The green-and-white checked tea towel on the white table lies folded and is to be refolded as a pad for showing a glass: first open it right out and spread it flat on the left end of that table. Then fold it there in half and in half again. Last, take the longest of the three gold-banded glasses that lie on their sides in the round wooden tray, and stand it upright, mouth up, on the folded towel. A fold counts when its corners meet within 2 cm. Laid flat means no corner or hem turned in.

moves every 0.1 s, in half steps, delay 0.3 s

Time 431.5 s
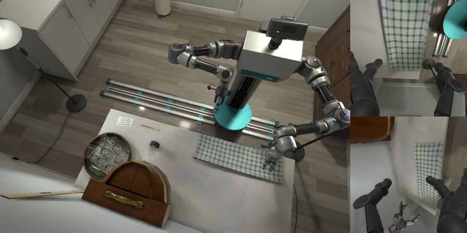C567 R557783386478571433525571566072t500455645i523603629m500544646r477603629e494736458 L639813318500600501532500595110t500565645i523397629m500438647r477399631e718755352

R500534500e501534502 L500534500e500534500
R499544498e500544500 L500544500e500544500
R499552498e501548497 L500552500e500548500
R500550500e501546497 L500550500e500546500
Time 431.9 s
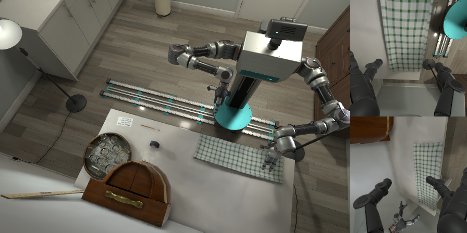C567 R557787386478571433525571566072t500455645i523603629m500544646r477603629e494740459 L639818318500600500532500595110t500565645i523397629m500438647r477399631e718759352

R500544500e499542498 L500544500e500542500
R500534500e500534500 L500534500e500534500
R500534500e500534500 L500534500e500534500
R501536502e502536499 L500536500e500536500
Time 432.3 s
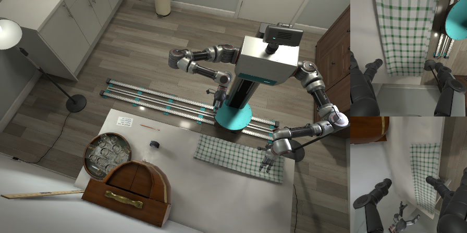C567 R557797386478571433525570566072t500455645i523603629m500544646r477603629e494748458 L639827318500600500532500595110t500565645i523397629m500438647r477399631e718767352

R500536500e500536500 L500536500e500536500
R500534500e500534500 L500534500e500534500
R500532500e500534500 L500534500e500534500
R500532500e500534500 L500534500e500534500
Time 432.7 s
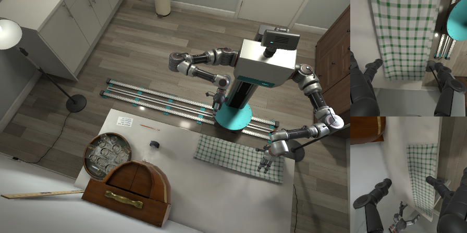C567 R557805386478571433525571566072t500455645i523603629m500544646r477603629e494756458 L639835318500600500532500595110t500565645i523397629m500438647r477399631e718775352

R500532500e500532500 L500532500e500532500
R500532500e500530500 L500530500e500530500
R500530500e500530500 L500528500e500530500
R500530500e500530500 L500530500e500530500
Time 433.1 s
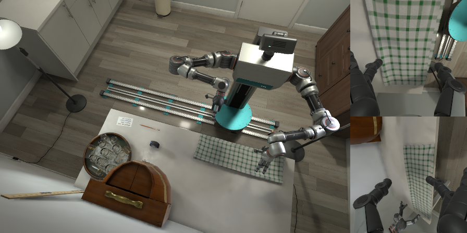C567 R557813386478571433525571566072t500455645i523603629m500544646r477603629e494766458 L639844318500600500532500595110t500565645i523397629m500438647r477399631e718784352

R500528500e500530500 L500530500e500530500
R500530500e500530500 L500530500e500530500
R500530500e501530502 L500528500e500530500
R500524500e502530503 L500524500e498530501
